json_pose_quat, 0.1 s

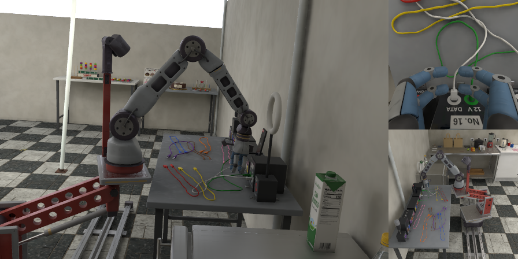R 771 -116 876, -11 1 -99, 26 97 -2, 17, tips 19 -16 131, 18 17 131, -18 17 130, -18 -17 130. Base. Camera 102 -1637 1420, 28 93 -21, 96 -28 7
{"arm": {"position": [0.771, -0.116, 0.876], "rotation": [0.054, -0.132, -0.990, 0.004], "gripper": 0.017, "thumb": [0.019, -0.016, 0.131], "index": [0.018, 0.017, 0.131], "middle": [-0.018, 0.017, 0.130], "ring": [-0.018, -0.017, 0.130]}, "base": [0.000, 0.000, 0.000]}

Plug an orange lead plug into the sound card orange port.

{"arm": {"position": [0.734, -0.106, 0.897], "rotation": [0.056, -0.132, -0.990, 0.004], "gripper": 0.016, "middle": [-0.018, 0.016, 0.130], "ring": [-0.018, -0.016, 0.130]}}
